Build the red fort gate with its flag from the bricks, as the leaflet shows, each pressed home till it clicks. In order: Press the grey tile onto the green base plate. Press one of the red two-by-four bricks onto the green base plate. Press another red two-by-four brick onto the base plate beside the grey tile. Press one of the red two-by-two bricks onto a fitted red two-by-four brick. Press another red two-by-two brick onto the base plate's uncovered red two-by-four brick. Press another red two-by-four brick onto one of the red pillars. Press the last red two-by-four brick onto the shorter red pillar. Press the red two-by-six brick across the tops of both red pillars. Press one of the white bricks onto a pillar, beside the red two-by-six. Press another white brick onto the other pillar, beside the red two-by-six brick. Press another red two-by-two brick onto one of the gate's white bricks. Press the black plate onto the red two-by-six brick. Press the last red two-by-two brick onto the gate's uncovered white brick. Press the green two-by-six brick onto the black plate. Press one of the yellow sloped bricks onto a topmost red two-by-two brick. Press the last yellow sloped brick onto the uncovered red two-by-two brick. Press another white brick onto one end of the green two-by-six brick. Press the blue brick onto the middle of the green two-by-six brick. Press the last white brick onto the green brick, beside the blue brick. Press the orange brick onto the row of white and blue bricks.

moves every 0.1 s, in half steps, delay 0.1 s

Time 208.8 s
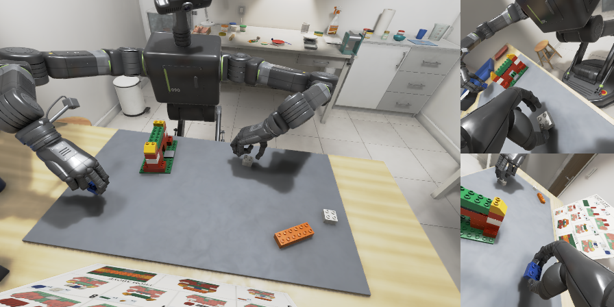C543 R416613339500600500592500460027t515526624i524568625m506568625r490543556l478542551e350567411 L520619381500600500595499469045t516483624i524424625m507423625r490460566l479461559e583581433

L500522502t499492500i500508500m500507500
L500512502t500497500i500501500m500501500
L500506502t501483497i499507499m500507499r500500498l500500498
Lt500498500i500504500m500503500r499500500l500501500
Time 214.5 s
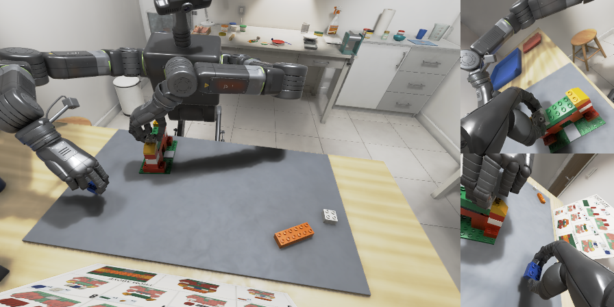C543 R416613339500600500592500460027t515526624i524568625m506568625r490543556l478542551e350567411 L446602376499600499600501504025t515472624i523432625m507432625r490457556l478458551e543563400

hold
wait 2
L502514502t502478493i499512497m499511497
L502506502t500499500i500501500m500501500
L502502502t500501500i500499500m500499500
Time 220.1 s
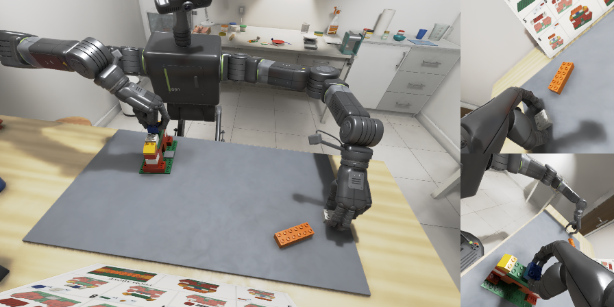C543 R445597384500600500600500502027t515526624i524568625m506568625r490543556l478542551e351557414 L572622329501600500515499599043t515482624i524424625m506424625r490459566l479461559e582575431

R499512496 Lt500496500i500505500m500504500
R498508500t501517495i498490498m500493498 Lt500497500i500505500m500503500
R498510502t503530489i497483495m500487495r500500501l500500501
R498512502t505542480i497477492m500481492 Lt500501500i500501500m500499500
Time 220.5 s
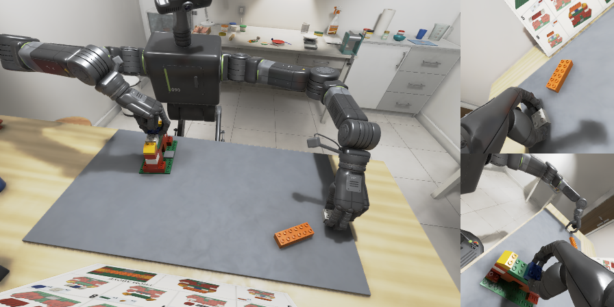C543 R445600383500600500600500502027t515526624i524568625m506568625r490543556l478542551e351559413 L572624329501600500515499599030t515477624i524431626m506431625r490459566l479461559e582576431

R498516502t505542480i497476491m499481492 Lt501485496i499507498m500506498r500500499l500499499
R498520502t505542480m499480492r500500499 L498494500t503471491i498514496m500513495r500500497l501500498
R498522502500500500500l500500499 L498476500t503468488i498516495m499515494l501500497
R498522500 L498456500t503472490i498515495m499513494r500500497l501500497
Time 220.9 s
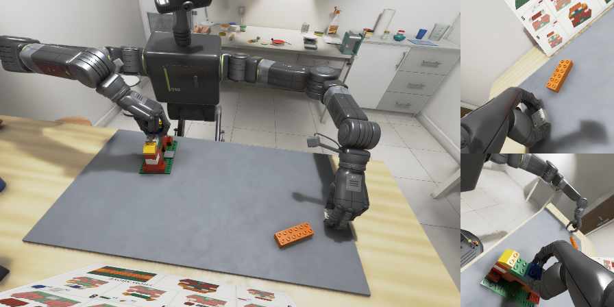C543 R445602383501600500600499501025t515527624i522567625m507567625r490543557l478542552e351559413 L572623330501600500515500599026t515474624i524433625m507433625r490459564l479461558e582576431

R498524502 L498446500t502475491m499513495r500500497
L498448500t502478493i498513496m500512496l500500498
L498464500t502480494i498511497m500510497r500500497l500500498
Lt502482495i499510497m500509497l500499498
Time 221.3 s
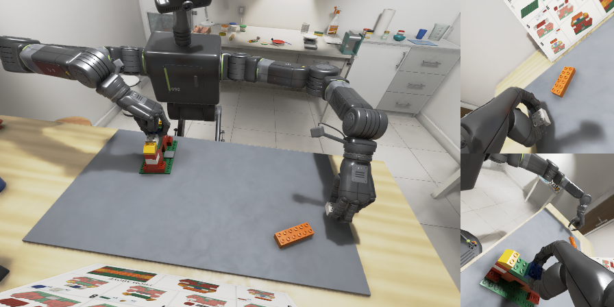C543 R445602383502600499600498501025t515527624i522567625m508567625r490543556l478542551e350560413 L572614329500600500515500599026t515474624i524433625m506433625r491459561l479461555e581574430

Lt502485496i499509498m499508497r499499497l500499498
Lt501486497i499508498m499507498l500499498
Lt501487497i499507498r500499498
Ll500499499
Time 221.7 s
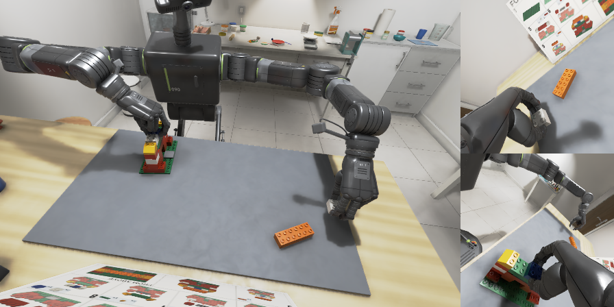C543 R445602383502600499600498501025t515527624i522567625m508567625r490543556l478542551e350560413 L572613330501600500515500599027t515475624i524433625m506433625r490459558l479460552e581573430

L500496500m500506498r500499499
hold
L500498498t501485497m500507498r499499499l500499499
hold
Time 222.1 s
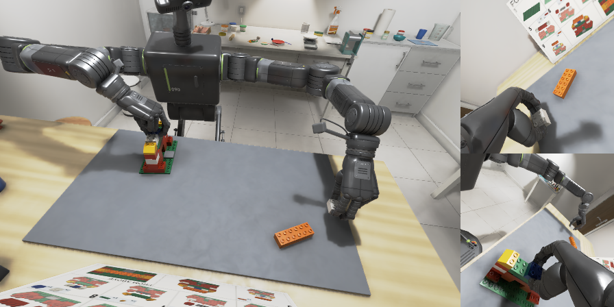C543 R445602383502600499600498501025t515527624i522567625m508567625r490543556l478542551e350560413 L572613330501600500515500599027t515475624i524433625m506433625r490458556l478459551e581573430

hold
hold
R498514502t502523493i499488497m499490497 L485492506500504500500t501487497i499506499m500506498
R498506502t501500500i500499500m500499500e504494503 L470488514500510500500t501488497m500505498e506494513
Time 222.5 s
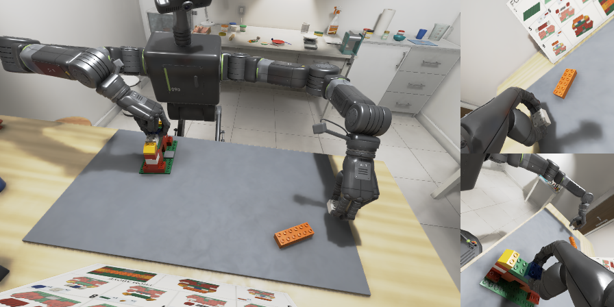C543 R445602383502600499600498501025t515527624i522567625m508567625r490543556l478542551e350560413 L572613329501600500515500599027t515475624i524433625m506433625r490457556l478458550e581573430

R498502502t500499500i500501500m500501500 L446484527500516500500t501489497e510490518
R498498502t500499500i500502500m500502500 L426480536500522500500i499506499e511494522
Rt499499500i499502500m500502500 L405474545500528500500t501490498i499505499e511494524
R498494502t499499500i499502500m500502500 L398474550500530500500t501488497i499506498e508492517
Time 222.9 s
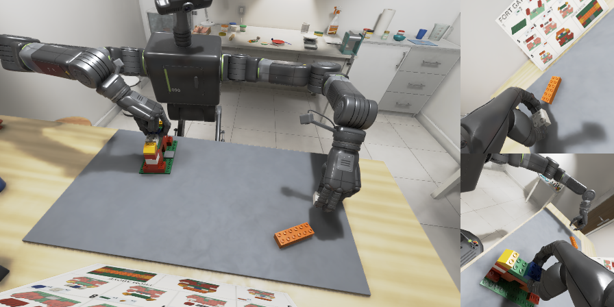C543 R445601383501600500600499502030t515524624i523569625m507570625r490543556l478542551e351559413 L561610335501600500528500596027t515475624i524433626m506433625r490457556l478458550e583572433

R498486502t500491500i500508500m500508500r500499504l501499503 L394472551500532502500
R497478504t500493500i501507500m499507500 L394472551500534502500
R500470502i501504500m499504500r500497504l501498506 L396470550502534500500t501485497i499507499m500507498
R498464502t500499500r500499505l500499503 L394468551502532500500t501484496i499508499
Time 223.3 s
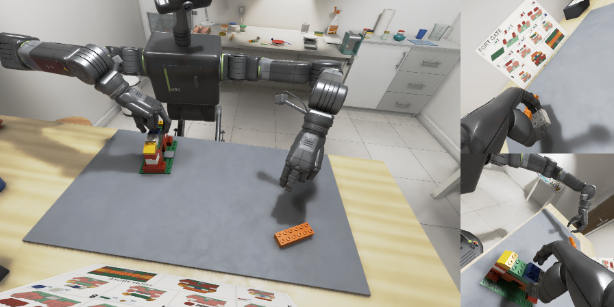C543 R445599383501600500600499501044t515517624i523576626m507577625r490542559l478540554e351558413 L540605345500600499548500587027t515475624i524433625m506433625r490457556l478458550e584571436

R488466498i501500500r500499505l500500503 L394466551500532500500t501483496i499509498e490480486
R473470492r500501503l500500502 L394466551500532502500t501485496i499508497
R452476485r500500502 L394468549500532500500t501488497i499507498m499506498
R434484479l500500501 L394470549502532500500t501489498i499506499
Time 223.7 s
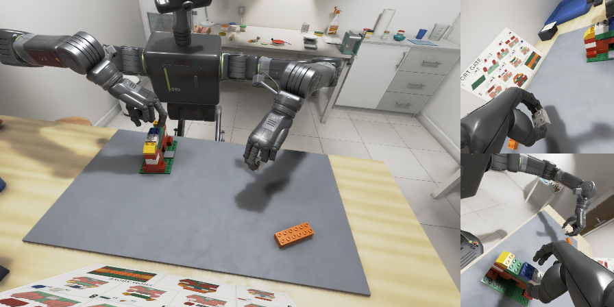C543 R442592382501600500600499501045t515517624i524576626m507577625r490541565l478540558e350556415 L519598355500600499567500574027t515475624i524433625m507433625r490457556l478458550e582567434

R419496472l501500501 L394472549502532500500t501489497e475480466
R413504469r500500501 L396472550500532502500e468476467
R409518469e464524527 L394474551500532502500m500505498e465474463
R409532469l500500501e466528525 L394476551500532500500e462476458
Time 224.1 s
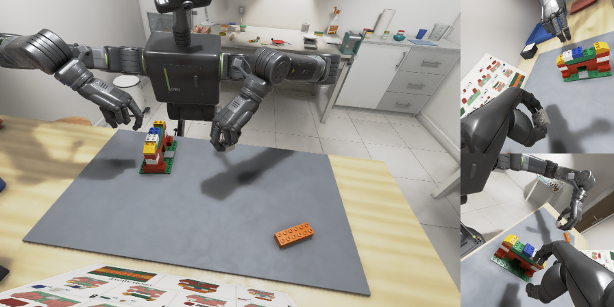C543 R426592376501600500600499501045t515517624i524577626m507577625r490540566l479539559e343560419 L498593366500600499582500557027t515475624i523433626m506433625r490457556l478458550e577563428

R410538467e468528526 L396478550500532500500e456476455
R411546469500500502500 L396482550500532502500t501487497m500506498e450476454
R417550472 L398488550502532502500
R427548473 L398490550502532500500i500507498
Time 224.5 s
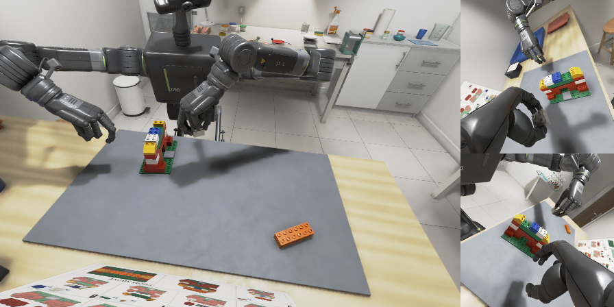C543 R407600370501600500600499501045t515517624i524576626m507577625r490540566l479539560e337566425 L477589376500600500593500538027t515475624i523433626m506433625r490457556l478458550e569558420

R446540480 L398496550500532500500
R465532489 L398500550500532502500e434486454
R484518496 L404506547500530502500e431488458
L417512541500526502500
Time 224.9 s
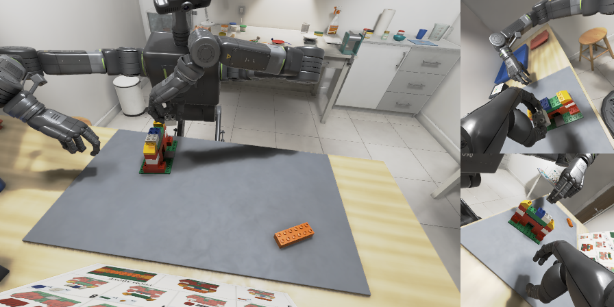C543 R397609366501600500600499502045t515517624i524576626m507577625r490540566l479539560e334571428 L456589386500600500599500516027t515475624i524433625m506433625r490457556l478458550e556555410

R502500502 L439522532500520500500
L460524523500514502500
L482516512
hold
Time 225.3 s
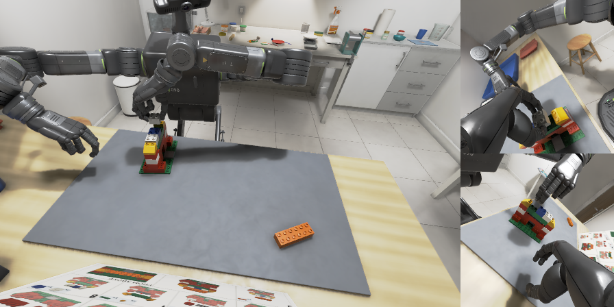C543 R397609366500600500600500501045t515517624i524577626m507577625r490540566l479539560e333571428 L444593392500600500600500503027t515475624i524433625m506433625r490457556l478458550e545555404

hold
Lt502486497
hold
hold
L504498503
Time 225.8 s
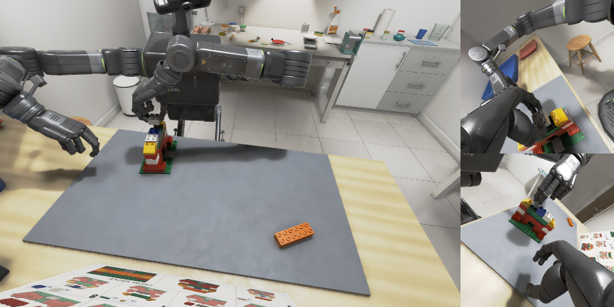C543 R397609366500600500600500501045t515517624i524577626m507577625r490540566l479539560e333571428 L444594392500600500600500503027t515475624i524433625m506433625r490457556l478458550e545556403

R504498501 L506498503
Lt502487497
R504496503
hold
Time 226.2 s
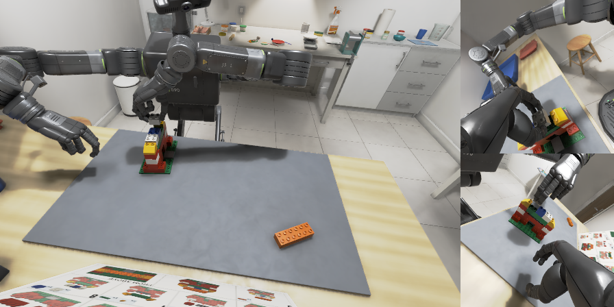C543 R397609366500600500600500501045t515517624i524577626m507577625r490540566l479539560e334571428 L445594392500600500600500503027t515475624i524433625m506433625r490457556l478458550e545556404

hold
hold
L503502507500502500500
L503508508
L501514506
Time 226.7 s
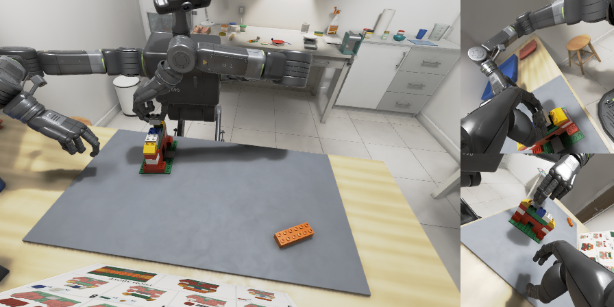C543 R397609366500600500600500501045t515517624i524577626m507577625r490540566l479539560e334571428 L445594392500600500600500502027t516475624i524433625m506433625r490457556l478458550e545556404

L502516502
L502512498t501488497i499506498
L503506494
L503502494
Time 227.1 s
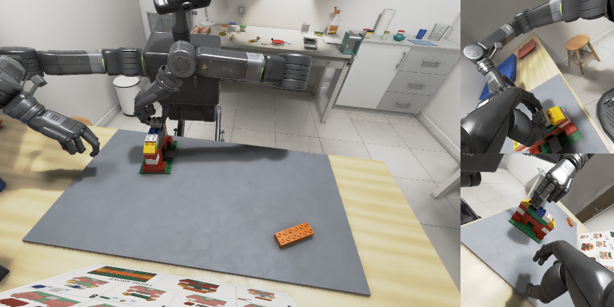C543 R397609366500600500600500501045t515517624i524577626m507577625r490540566l479539560e334571428 L445597392500600500600500502027t516475624i524433625m506433625r490457556l478458550e545557403

Lt501486497i499507499m500507498
L502506502t501484496i499508498
L502510502
L502512502t501485496
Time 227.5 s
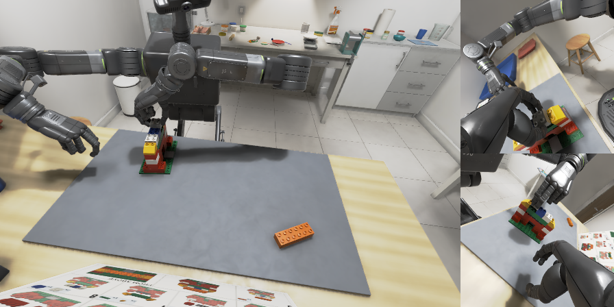C543 R397609366500600500600500501045t515517624i524577626m507577625r490540566l479539560e334571428 L445598392500600500600500502027t516475624i524433625m507433625r490457556l478458550e545558403

L502508502e500500500
L502504502t501486497i499507499e500494502
Lm499506498e500500500
Lt501487497
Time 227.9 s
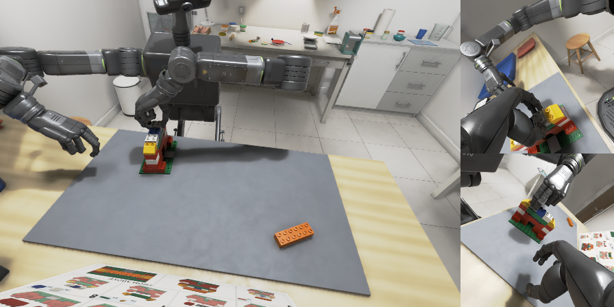C543 R397609366500600500600500501045t515517624i524577626m507577625r490540566l479539560e334572428 L445600392500600500600500502027t516475624i524433626m507433625r490457556l478458550e546558403

Lt501488497i499506498
Lt501490498m500505498
L502502502t501480494i498510497m500509496r500500501l501501501
L502508502t503466487i497517494m499516493r500500502l501501502
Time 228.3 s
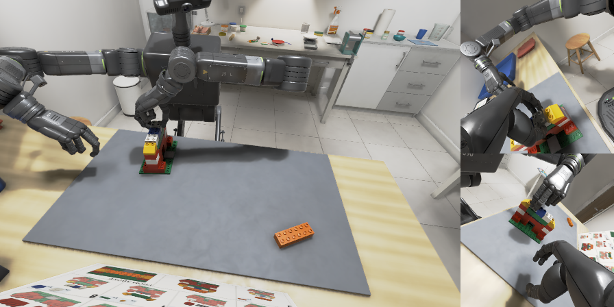C543 R397609366500600500600500501045t515517624i524577626m507577625r490540566l479539560e333572428 L445600392500600500600500502027t516475624i524433625m506433625r490457556l478458551e546558403

L502512502t505458480i497522492m499520491r500500501l500500501
L502516500
L502520500t505458480m500520491r500499499
R502500500 L502522500i497522492l500500499
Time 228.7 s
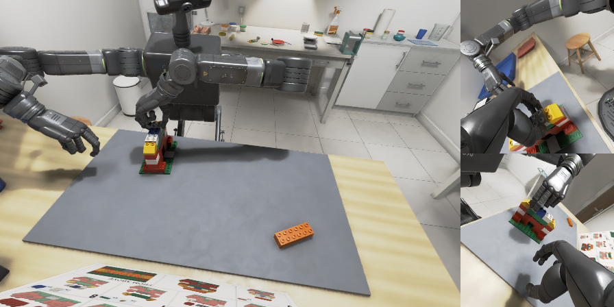C543 R397609366500600500600500501045t515517624i524577626m507577625r490540566l479539560e333572428 L445602392499600500600501502025t515474624i524434625m506434624r490457557l478458552e546559403

L502520500
L502520502
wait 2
L502512502t502477493i498511497m499510497
L502504502t500500501i500501500m500501500
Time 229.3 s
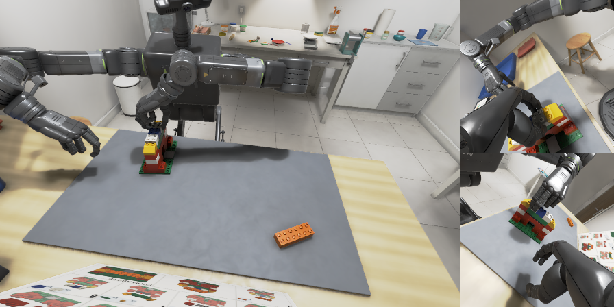C543 R397609366500600500600500501045t515517624i524577626m507577625r490540566l479539560e334572427 L445602392499600499600501503025t516474624i524434625m508434624r490457556l478458551e546560402

L502502502t500501500i500499500m500499500
L504498503t500501500i500498500m500498500
Lt500501499i500498500m500498500
L504494503t500501499i500497500m500498500
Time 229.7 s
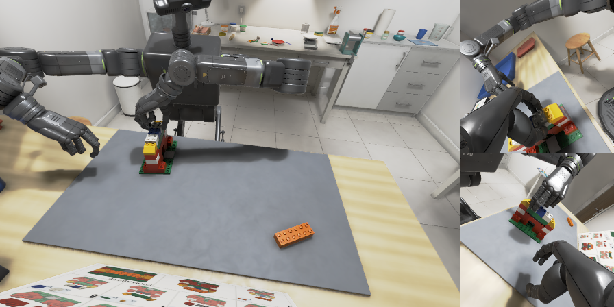C543 R397609366500600500600500501045t515517624i524577626m507577625r490540566l479539560e334572427 L445602391500600500600500502030t516477624i524432625m508432624r490457556l478458551e546560402

L502486502t500508500i500492500m500491500r500502503l501501503
L502474502t499507500m499492500r500501504e497486504
L502464502t499504501i500496500m499495501r500502506l501502506e495480505
L504460503r500500504l500501503e499482506
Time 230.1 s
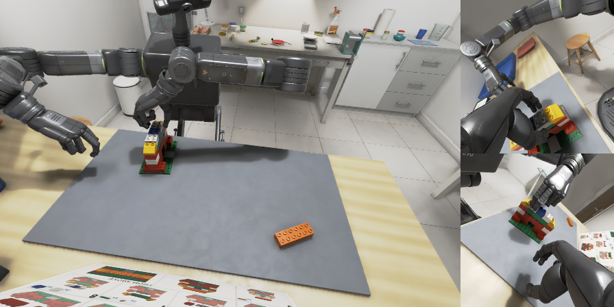C543 R397609366500600500600500501045t515517624i524577626m507577625r490540566l479539560e333572428 L445599392500600500600500502043t516482624i524424625m507424625r490458559l478459553e546559403

L513466496500494500500r500500502l500500503e505484507
L527472484500488500500r500500502l501500502
L549476469500476500500l501500502
L567480457500466500500r500500502
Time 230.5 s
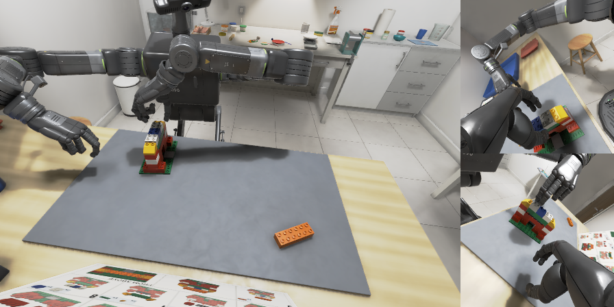C543 R397609366500600500600500501045t515517624i524576626m507577625r490540566l479539560e334572428 L447593390500600500600500506045t515483625i524424625m507423626r490458563l478460558e547555405

L582488447500458500500r500501501l500500501
L591494440500454500500r500501501e555498540
L596500437500452500500r500501501e555500542
L594504439500452500500e547502539
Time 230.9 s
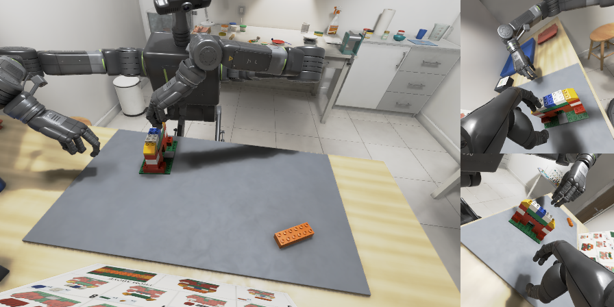C543 R397609366500600500600500501045t515517624i524576626m507577625r490540566l479539560e334571428 L462590379500600500595500533045t515483625i524424625m507423626r490459565l478461559e558555412

L594510439500452500500
L594514439500452498500
L594514439498452498500
L593520441498452498500
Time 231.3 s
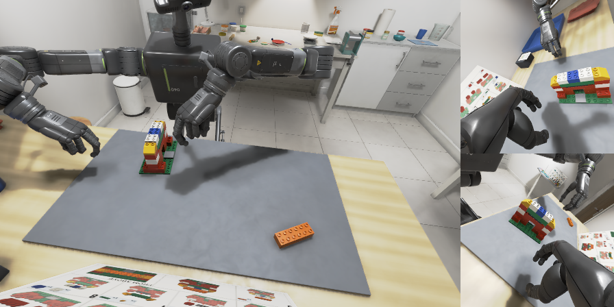C543 R397609366500600500600500501045t515517624i524577626m507577625r490540566l479539560e334571428 L481592366500600501578500562045t515483625i524424625m507423626r490460566l478461559e567556419

L594524439500450500500e525510524
L594526437500452500500e516506516
L594526437498452500500
L592528438498452498500
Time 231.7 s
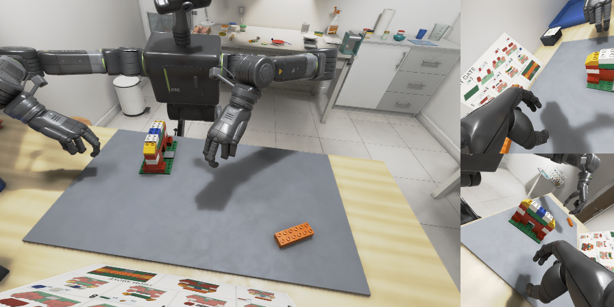C543 R397609366500600500600500501045t515517624i524577626m507577625r490540566l479539560e334571428 L499597353500600501553500585045t515483625i524424625m507423626r490460566l478461559e572558424

L594532439500452498500
L591532440500452500500
L592532438498452500500e497510492
L594532439498452498500e492506487
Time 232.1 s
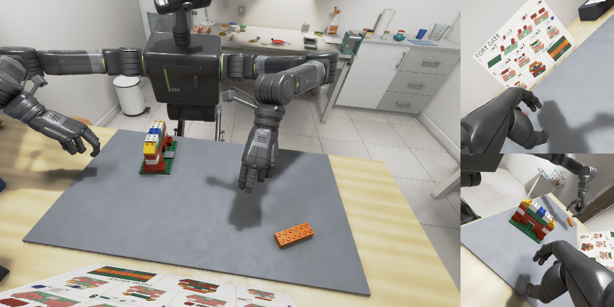C543 R397609366500600500600500501045t515517624i524577626m507577625r490540566l479539560e334571428 L518603340500600501522499598045t515483625i524424625m507423626r490460566l478461559e574561424

L591530440500452498500e482506481
L589532440500452500500e481508475
L583530443498456500500
L576528448498460498500
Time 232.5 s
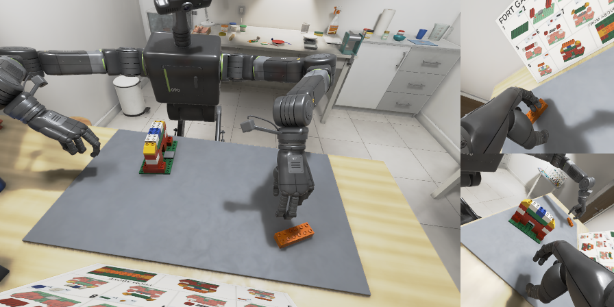C543 R397609366500600500600500501045t515517624i524577626m507577625r490540566l479539560e334571428 L537610327500600501488499599045t515483625i524424625m507423626r490460566l478461559e572563421

L556524464498470498500
L538522477500480500500
L518514490
hold
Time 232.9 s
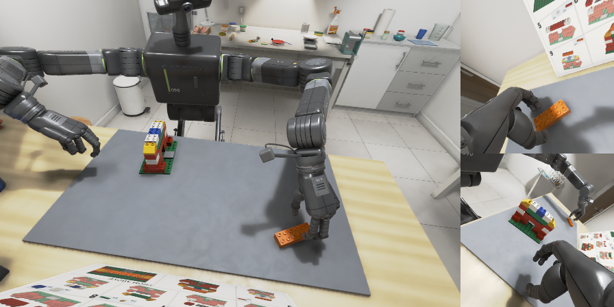C543 R397609366500600500600500501045t515517624i524577626m507577625r490540566l479539560e333572428 L549616318500600501466499594045t515483625i524424625m507423626r490460566l478461559e568565416

L498498502498500498500
hold
hold
hold
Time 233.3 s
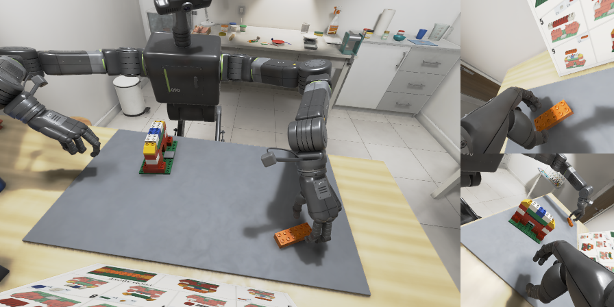C543 R397609366500600500600500501045t515517624i524577626m507577625r490540566l479539560e333571428 L549617317500600500465500594045t515483625i524424625m507423626r490460566l478461559e568566416

hold
L500496502
L498496502
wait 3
L500508502
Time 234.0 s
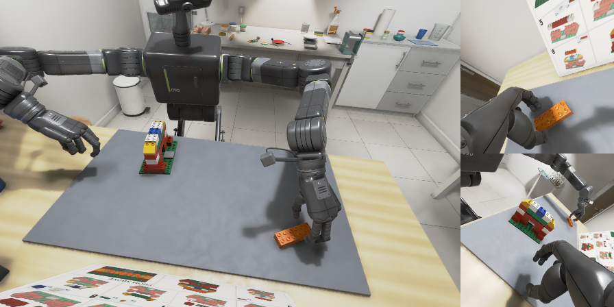C543 R397609366500600500600500501045t515517624i524577626m507577625r490540566l479539560e333572428 L549617317500600500465500594045t515483625i524424625m507423626r490460566l478461559e568566416

L498518500500500502500
L500526500
L500526500t500496500i500503500m500503500
L500520502t500494500i500505500m500506500
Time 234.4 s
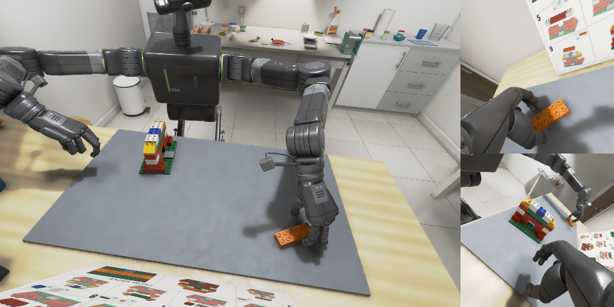C543 R397609366500600500600500501045t515517624i524577626m507577625r490540566l479539560e333572428 L549621317500600500465500594045t515483625i524424625m507423626r490460566l478461559e568567415

L499512504i500505500
Lt500495500i500505500m500506500
Lt500495500i500505500m500505500
Lt500495499i499502500m500503499
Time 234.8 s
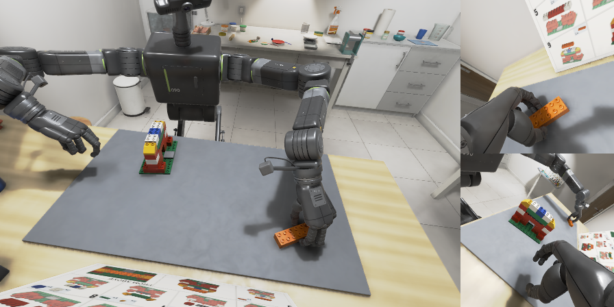C543 R397609366500600500600500501045t515517624i524576626m507577625r490540566l479539560e333572428 L549624317499600500465500594031t515476625i524430625m507431626r490460566l478461559e568569415

Lt501485496i499507498m499507497r500500498l501500498
Lt502477493i499511497m499511496r500500497
L500494502t502479493i499510497m499510496r500500497l501500497
L500480502t502480494i499511497m500511496r500500497
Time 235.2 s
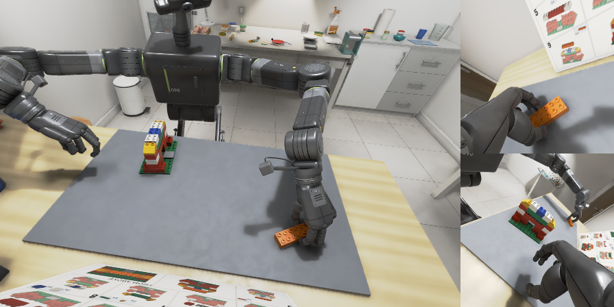C543 R397609366500600500600500501045t515517624i524577626m507577625r490540566l479539560e333572428 L549624317499600500465500594026t515473624i524432625m506432625r490460564l479461557e568569415

L498464502500502500500t501481495m500510497r500500497l500500498e494484499
L487448508500506500500i499510498r500500497l500500498e496478501
L471442518500514500500t501482495r500500497l500499498e501474508
L449442533500526500500t502483495i499508498m499508497r500499497l500499498
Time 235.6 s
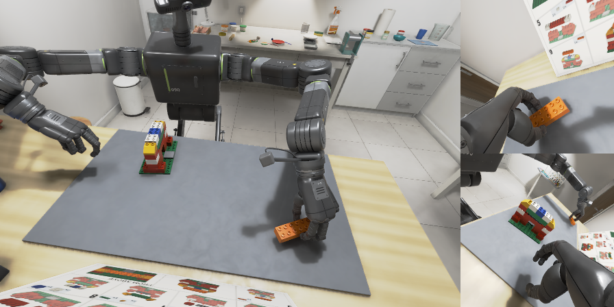C543 R397609366500600500600500501045t515517624i524577626m507577625r490540566l479539560e333571428 L547616318500600500468500595026t515474624i524432625m507432625r490460560l479460554e568566416

L429442542500538500500t502486496i499507498m499507497l500499498
L411444554500546500500t501488497i499506498m500506498r500499498l500499498
L403448559500550500500r500499498
L398452560500552500500t501486496l500499499e503482510
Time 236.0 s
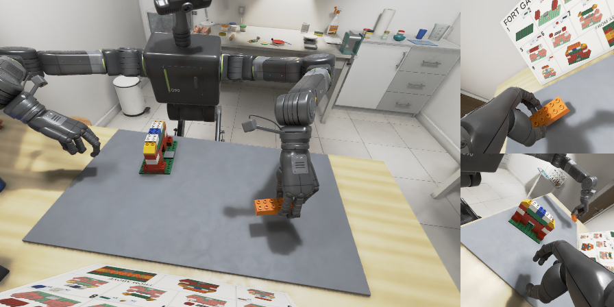C543 R397609366500600500600500501045t515517624i524577626m507577625r490540566l479539560e333572428 L533605327500600500494500600027t515474624i524432625m507432625r490459557l478459552e571562420

L398456560500552500500t501485496i499507498m499507497r500499499e499480508
L396458562500554500500t501484496r499498499
L398464562502554502500t501483495i499509498m499509497
L399466558502554502500t502481495
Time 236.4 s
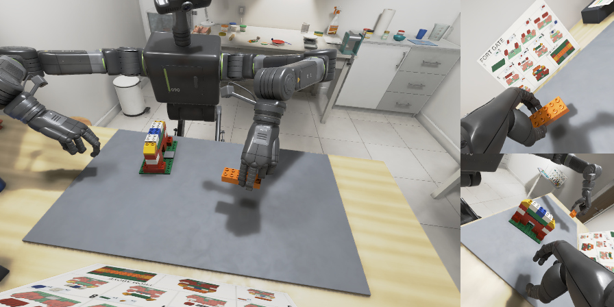C543 R397609366500600500600500501045t515517624i524577626m507577625r490540566l479539560e334571428 L512597339501600500530500595027t515474624i524432625m506432625r490457556l478458551e571559422

L398470560502554500500t502480495i499510498e480490483
L398474562500552500500t502481495e475488478
L398474560500552502500t502482495i499509498e475490478
L398480560502552502500t501484496i499508498m500508498e466490471
